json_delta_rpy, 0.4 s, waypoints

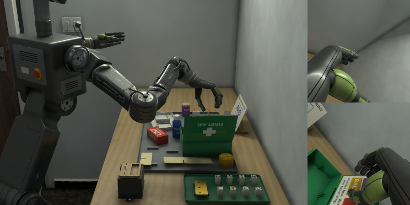R 362 -580 215, -6 -32 -95, 71 -68 18, 38, tips 15 20 125, 21 74 126, 4 74 125, -12 75 122, -27 75 109. L 464 5 429, 42 -90 8, -91 -42 0, 96, tips 15 12 123, 21 -106 124, 4 -106 125, -13 -107 122, -28 -104 102. Base. Camera -907 -1270 778, 74 57 -35, 61 -79 -2

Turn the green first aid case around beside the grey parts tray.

{"right": {"position": {"x": 16.5, "y": -26.4, "z": -35.5}, "rotation": {"roll": 8.7, "pitch": 5.2, "yaw": 0.3}, "grip": 0.26, "thumb": {"thumb_x": 0.0, "thumb_y": 1.8, "thumb_z": -0.1}, "index": {"index_x": 0.0, "index_y": -2.7, "index_z": -1.2}, "middle": {"middle_x": 0.0, "middle_y": -3.4, "middle_z": 0.0}, "ring": {"ring_x": 0.0, "ring_y": -2.6, "ring_z": 0.0}, "little": {"little_x": -0.1, "little_y": -0.4, "little_z": 0.1}}, "left": {"position": {"x": -0.1, "y": -0.1, "z": 0.1}, "rotation": {"roll": -0.1, "pitch": -0.1, "yaw": 0.0}}, "base": {"forward": 0.1, "left": 0.0, "turn_left": 0.0}}
